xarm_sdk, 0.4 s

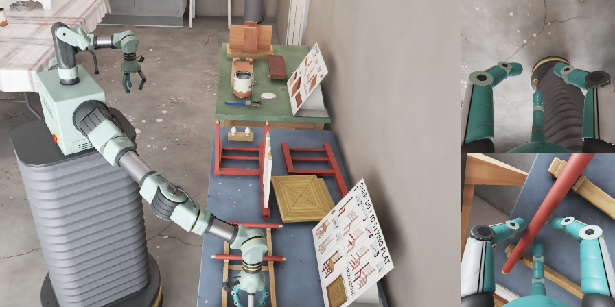R 278 -795 28, -13 -21 -97, 52 81 -25, 43, tips 0 -29 146, 25 15 146, -25 15 147. L 402 439 254, 0 0 -100, 86 -50 -1, 53, tips 0 34 147, 30 -17 146, -30 -17 146. Base. Camera -293 -1542 1244, 45 70 -56, 85 -53 2
right.set_servo_cartesian([278.1, -794.9, 28.4, -165.4, 0.2, 147.4])
right.set_gripper_position(254)
right.move_thumb(0.0, -29.3, 146.4)
right.move_index(25.3, 14.6, 146.5)
right.move_middle(-25.2, 14.9, 146.7)
left.set_servo_cartesian([402.2, 438.7, 253.9, -179.7, -0.1, 59.8])
left.set_gripper_position(315)
left.move_thumb(0.0, 34.5, 146.6)
left.move_index(29.8, -16.9, 146.1)
left.move_middle(-29.8, -16.9, 146.1)
base.move(0.0, 0.0, 0.0)

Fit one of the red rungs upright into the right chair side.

right.set_servo_cartesian([278.0, -795.1, 27.6, -165.3, 0.3, 147.4])
right.set_gripper_position(113)
right.move_thumb(0.0, -17.3, 146.4)
right.move_index(15.3, 8.6, 146.5)
right.move_middle(-15.2, 8.9, 146.7)
left.set_servo_cartesian([402.3, 438.6, 254.0, -179.8, -0.1, 59.8])
left.set_gripper_position(319)
left.move_thumb(0.0, 34.7, 146.7)
left.move_index(30.2, -17.0, 146.2)
left.move_middle(-30.2, -17.0, 146.2)
